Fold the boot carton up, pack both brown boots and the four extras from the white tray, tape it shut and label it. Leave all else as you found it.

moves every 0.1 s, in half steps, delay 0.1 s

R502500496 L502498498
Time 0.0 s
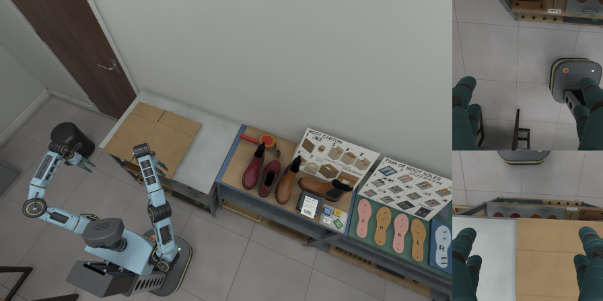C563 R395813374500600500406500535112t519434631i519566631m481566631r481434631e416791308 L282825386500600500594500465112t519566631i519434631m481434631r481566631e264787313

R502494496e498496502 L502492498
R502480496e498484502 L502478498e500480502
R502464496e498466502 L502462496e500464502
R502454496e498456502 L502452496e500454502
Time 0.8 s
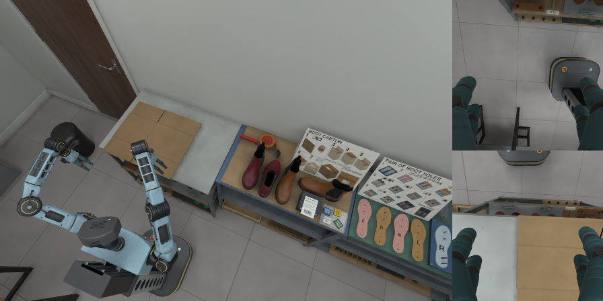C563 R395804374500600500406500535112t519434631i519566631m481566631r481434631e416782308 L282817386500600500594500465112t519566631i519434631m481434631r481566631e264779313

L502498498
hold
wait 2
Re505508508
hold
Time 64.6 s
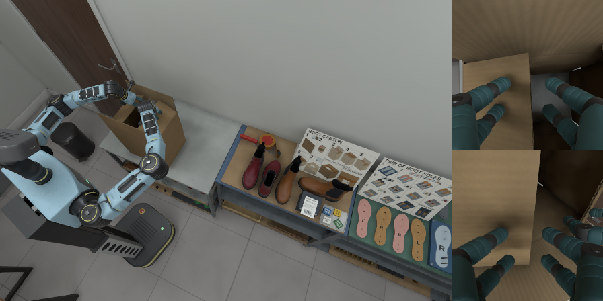C563 R395767441476579556420452534035t519473631i519524631m481524631r481476631e426721335 L372771458520591537587501450040t519528631i519472631m481463631r481528631e288743431

R531466485511500527500t499504500 L513530491500510498500m500504500
R542458479507502525500t500504500m500495500 L513528491500510498500m500505500
R545456473499508526500t500504500i500495500m500495500r500504500 L511524491500510498500m500507500r500502500
R541462469487514532500t500504500i500495500m500495500r500504500 L509520491500508498500t500507500i500492500m500502500r500508500
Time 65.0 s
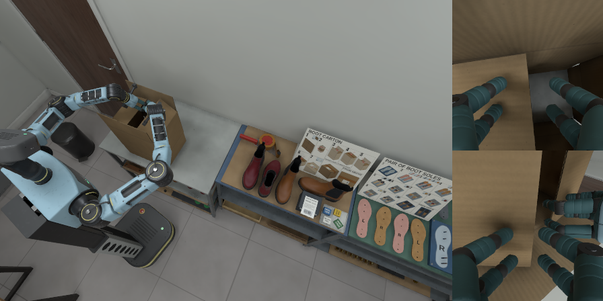C563 R401760438466572560428439533025t519478631i519519631m481519631r481481631e431724329 L374776457522591536584501446047t519532631i519469631m481461631r481531631e288744430

R531472468474522541500t500504500m500495500r500504500 L509514491500506498500t500509500i500490500m500499501r500510500
R520484466463528548500t500504500i500495500m500495500r500504500e502496496 L509510493
R512494464453534553500t500504500i500495500m500495500r500504500 L507508493m500500501e502500500
R506498465448536556500t500504500m500495500r500504500 Le500500500
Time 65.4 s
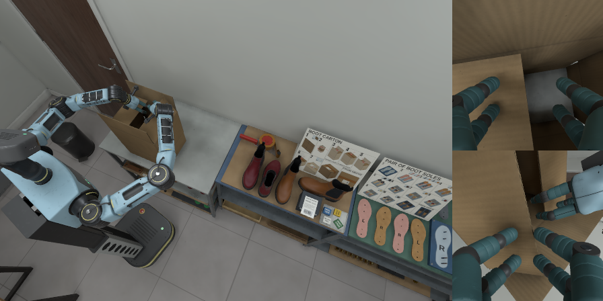C563 R405757432455573552453431555014t519483631i519513631m481513631r481486631e432724327 L375777456523591535583501444065t519540631i519460631m481456631r481540631e289745430

R504500465446538558500t500504500i500495500m500495500r500504500 L504504496m500504500
R502504464444538558500t500504500i500495500m500495500r500504500 L504504496
R502504462444538560500t500504500i500495500m500495500r500504500 L506504495m500506500
R502504462444538560500t500504500i500495500m500495500r500502500 L506504495
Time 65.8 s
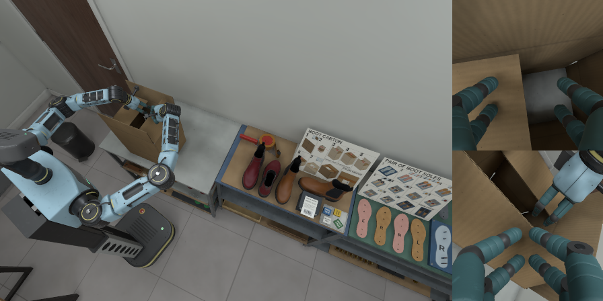C563 R405757426440569540492445583004t519487631i519508631m481507631r481490631e432725327 L376777456523591535583501444066t519541631i519459631m481455631r481541631e289745430

R502504462444538560500t500504500r500499500e504518496 L505504493m500508500
R504504461444538558500t500504500r500498500 L505504493
R502504466450534554500t500504500 Lm500510500
R503504468455530547500t500504500e508534485 L504504496m500510501e502502500
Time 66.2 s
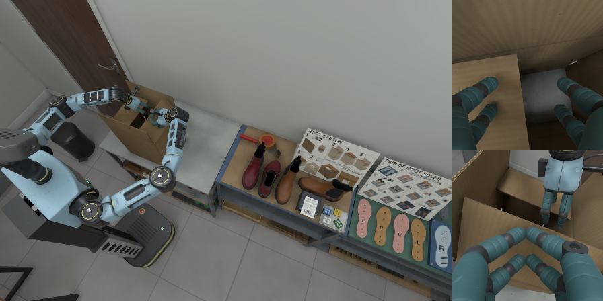C563 R405757420426558535527478594000t519491631i519506631m481504631r481489631e433728325 L376777455523591535583501444066t519541631i519459631m481455631r481541631e289744430

R501504476468522536500t500501500m500499499r500501500e505538491 L504504496m500510501
R500502482477516525500t500503498i500493497m500495497r500506498e503532490 Lm500511501
R499500488487508513500e500522500
Rm500495498e498512504 Lm500510500
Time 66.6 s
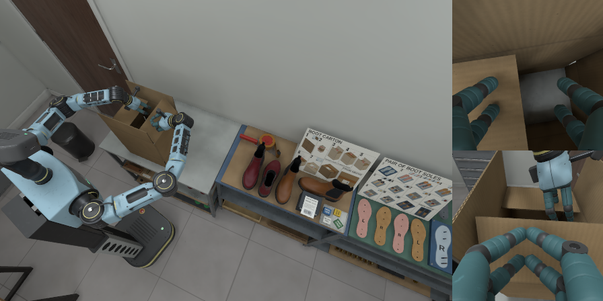C563 R405758417421550535539499592000t519492631i519505631m481503630r481490631e435734322 L377777455523591535583501444066t519541631i519459631m481458631r481541631e289744430

Rt500503499
hold
R500500498 L502502496
hold
Rt500503499i500495498 Lm500507500
hold
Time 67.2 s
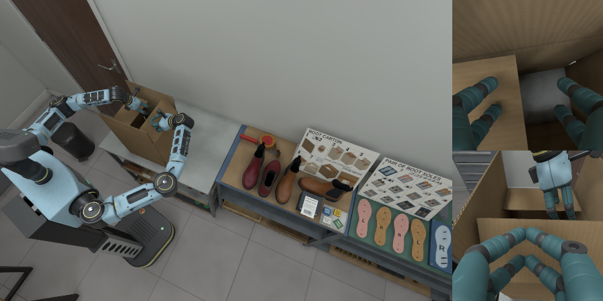C563 R405758416420550534539500592000t519492631i519505631m481503631r481490631e434734322 L377777455523591535583501444066t519541631i519459631m481460631r481541631e289744430

R500500496 Lm500506500
Rt500502499m500496499
Lm500505500
Rm500496498
R500500498
Ri500496498 Lm500504500
R496502498m500497498
R490506501
R481512506500502500500r500504498
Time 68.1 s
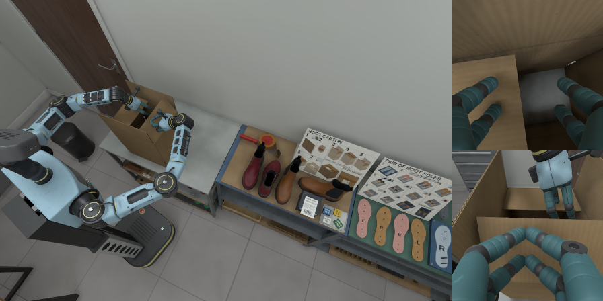C563 R405758416420550534539500592000t519492631i519505631m481503630r481490631e434735322 L377777455523591535583501444066t519541631i519459631m481460631r481541631e289744430

R471518511 Lm500503500
R462526516 L500502498498502496500
R456534519500502500500t500502499 L500502500497502494500
R454540519 L500500500495502490500t500503500i500497500m500500501r500503500
